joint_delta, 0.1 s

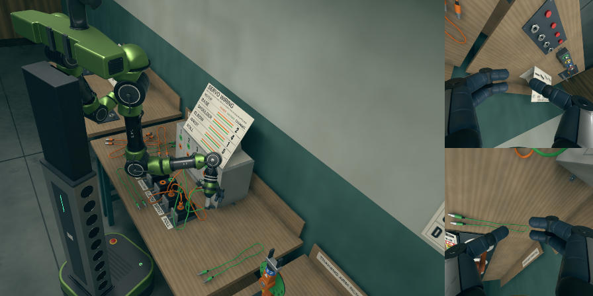R joints 53 -5 110 -36 -107 -66, 262 -563 202, 18 -24 -95, 98 16 15, 30, tips 0 -24 130, 12 23 131, -12 23 131. L joints 6 13 104 -62 -97 -87, 572 421 344, 33 41 -85, -37 88 29, 30, tips 0 24 129, 12 -23 131, -12 -23 131. Torso joints 824. Base. Camera -696 -1148 1359, 69 43 -59, 59 -80 11

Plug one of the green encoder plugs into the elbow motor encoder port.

R564527413536485668499t500500500i500500500m500500500 L500500500500500500501t500500500i500500500m500500500 B500500500
